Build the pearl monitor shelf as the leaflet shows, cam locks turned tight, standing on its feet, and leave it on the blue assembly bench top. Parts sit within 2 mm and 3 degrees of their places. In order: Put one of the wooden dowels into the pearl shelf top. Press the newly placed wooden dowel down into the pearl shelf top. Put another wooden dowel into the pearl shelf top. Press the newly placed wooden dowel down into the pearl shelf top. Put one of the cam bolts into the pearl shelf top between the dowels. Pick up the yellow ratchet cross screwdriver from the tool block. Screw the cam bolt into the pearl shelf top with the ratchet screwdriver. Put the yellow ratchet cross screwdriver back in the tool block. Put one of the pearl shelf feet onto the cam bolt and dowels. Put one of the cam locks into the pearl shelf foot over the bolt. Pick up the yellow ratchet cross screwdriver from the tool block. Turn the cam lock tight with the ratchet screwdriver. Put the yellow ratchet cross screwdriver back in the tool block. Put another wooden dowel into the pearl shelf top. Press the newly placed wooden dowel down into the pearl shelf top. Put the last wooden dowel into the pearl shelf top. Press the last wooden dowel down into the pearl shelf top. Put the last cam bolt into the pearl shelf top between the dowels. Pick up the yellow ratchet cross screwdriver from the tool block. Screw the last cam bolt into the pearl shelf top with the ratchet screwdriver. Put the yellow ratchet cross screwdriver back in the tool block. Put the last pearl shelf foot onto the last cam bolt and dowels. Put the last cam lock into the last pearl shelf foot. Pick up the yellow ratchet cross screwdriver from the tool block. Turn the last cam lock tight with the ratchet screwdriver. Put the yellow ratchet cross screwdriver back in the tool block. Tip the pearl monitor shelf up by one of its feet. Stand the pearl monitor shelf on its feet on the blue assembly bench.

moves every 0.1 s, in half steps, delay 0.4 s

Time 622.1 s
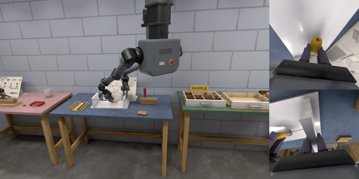C518 R468659662496591458599499489022e531560663 L433670667550585513513478597026e455576611

L515502502557504487500
L515502502565506487500
L516502504567508488500
L515500502567508488500
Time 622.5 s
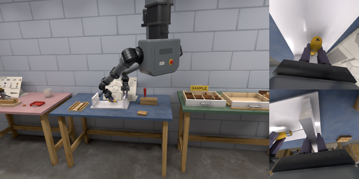C518 R468659662496591458599499489022e531560663 L433670667550586512513479597026e455576611

L515500502567508488500
L515500502568510490500
L515498502546508493500
hold
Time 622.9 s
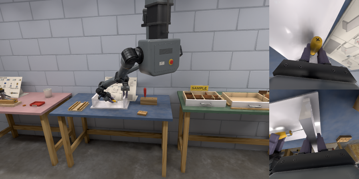C518 R468659662496591458599499489022e531560663 L433670667556568546514437576026e463585608

L515500502505504496500
L515500502
hold
hold
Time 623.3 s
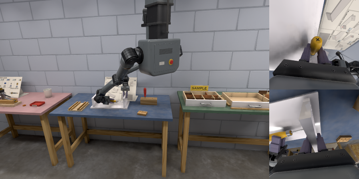C518 R468659662496591458599499489022e531560663 L433669667561540568513410541026e458588602

L504500501499504496500
L492498500
L486498496499504498500
L484498488
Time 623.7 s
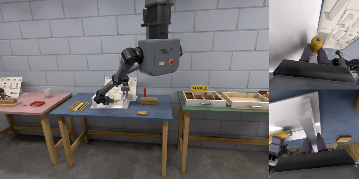C518 R468659662496591458599499489022e531560663 L434669667562538569513409539026e457588602

L492500488
hold
hold
hold
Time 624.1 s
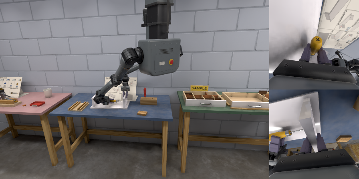C518 R468659662496591458599499488022e531560662 L432669667563538568513409539026e454588600

hold
hold
L496498501
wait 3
Le507504504
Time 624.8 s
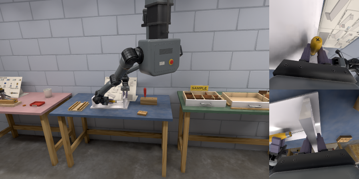C518 R468659662496591458599499488022e531560662 L431670666564538567513409539026e452588599

Le514506506
Le518506503
L498498501496500501500
L498500501488498502500
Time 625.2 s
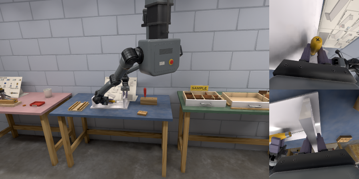C518 R468659662496591458599499488022e531560662 L431669666564538567513409539026e452588599

L499502502476498503500
L499502502462496505500
L499502504452494506500
L499502504443494506500
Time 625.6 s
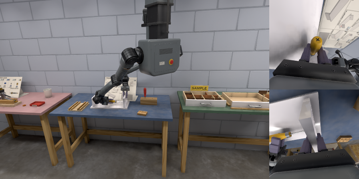C518 R468659662496591458599499488022e531560662 L431669666564539567513409540026e455589600

L499500502440494508500
L499498502440494508500
L498498501440494508500
L496496499443494506500
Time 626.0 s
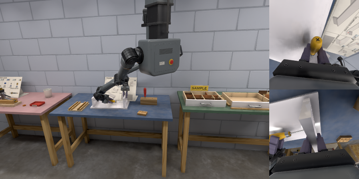C518 R468659662496591458599499488022e531560662 L431670666560558556514424563026e462588605

L498496499452496506500e457452515
L499496496466496506500e467462510
L501498496480496504500e469462507
L498496499490498501500
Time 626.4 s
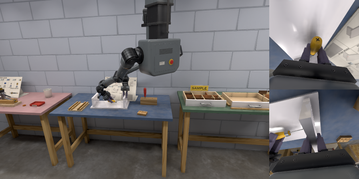C518 R468659662496591458599499488022e531560662 L431670667553581526514462591026e458582609

hold
hold
hold
hold
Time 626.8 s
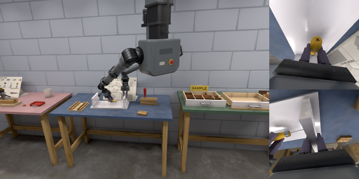C518 R468659662496591458599499488022e531560662 L431670666549587504512488599026e450572611

L505502503502500499500
L511504503e515512502
L513504500e521518502
L510502499e519516501
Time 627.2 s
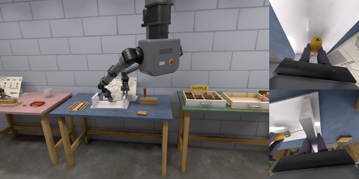C518 R468659662496591458599499488022e531560662 L431669666549587503512490599026e449571611

L510502499
L511502501499500498500
hold
hold
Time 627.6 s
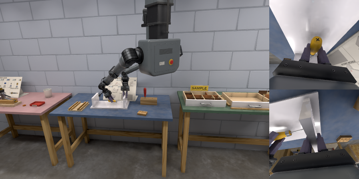C518 R468659662496591458599499488022e531560662 L433670666549587504512489599026e451573612

L511502503523502493500e525528494
L513502502547506490500
L513502502559504489500
L513502502565506487500
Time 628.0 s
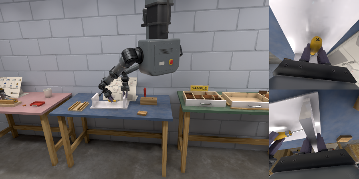C518 R468659662496591458599499488022e531560662 L433670666549587503512489599026e452574612

L513502500567506488500
L513502500568506490500
L513502500568508490500
L513502500568510490500
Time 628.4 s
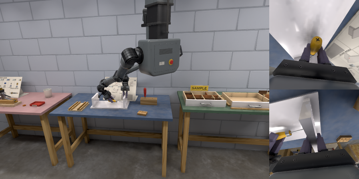C518 R468659662496591458599499489022e531560662 L433670667554579530515455588026e460582609

L511500501550508493500
L508498500522504498500
L508502500488502502500
L508504500455498503500
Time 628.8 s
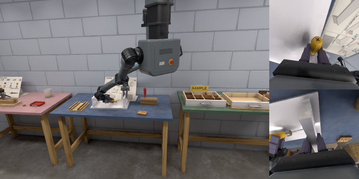C518 R468659662496591458599499488022e531560662 L433670667561550562514417554026e463588605

L508502500437496504500
L509502502433494506500
L509502502433494506500
L509502502433492506500
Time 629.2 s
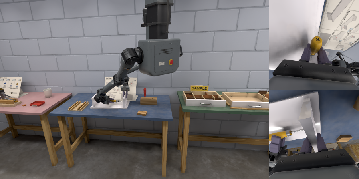C518 R468659662496591458599499488022e531560662 L433670667561546564514414549026e460589603

L508504500437492504500e460456518
L508502500443492505500e449446517
L508502498449492505500e452448514
L508502498469494501500
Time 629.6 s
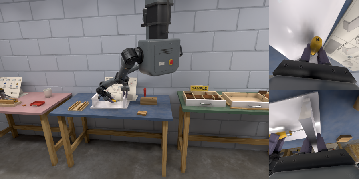C518 R468659662496591458599499488022e531560663 L433670667555576535516449585026e463586608

L508502498493496498500
L507500502519500494500
L507500504541504492500
L509500503553504490500
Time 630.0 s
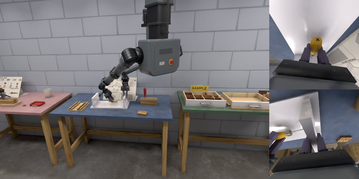C518 R468659662496591458599499488022e531560663 L433670667550587504513488598026e453575611

L509500502562504490500
L509500502566506491500
L509500502568506490500
L509502502570508490500
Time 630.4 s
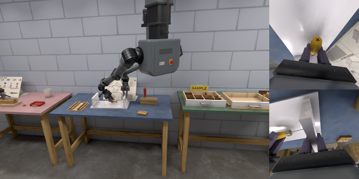C518 R468659662496591458599499488022e531560662 L433670667553583520515468594026e456578611

L511502501570510490500
L513500500557508494500
L511498501530506497500
hold
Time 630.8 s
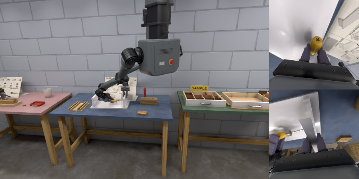C518 R468659662496591458599499489022e531560663 L433670667558561553515427567026e463587607

hold
L510502499499502498500
hold
L511502501
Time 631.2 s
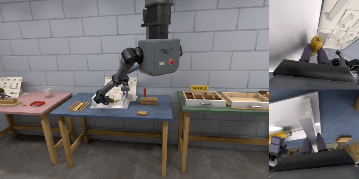C518 R468659662496591458599499489022e531560663 L433669667562539568514409539026e457588602

Le484496496
R497500497499500502528 L509500502
L502500501
L499500502
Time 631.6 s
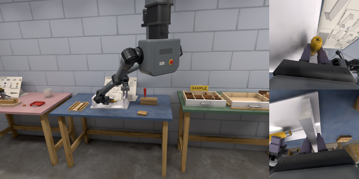C518 R468659662496591458599499489022e531560663 L433669667562539568514409539026e457588602

R498500499500500500500
hold
R501500502
L496494499
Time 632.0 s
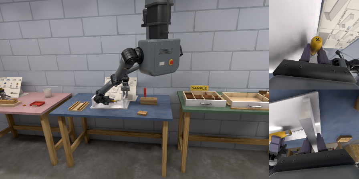C518 R468659662495591458599500488027e532560663 L433669667563539568514409539026e454588601

L487488498e487492498
R501492504 L484472494498500501500e496488507
R499476511 L486446488498500507500
R504458522 L486432488497502520500
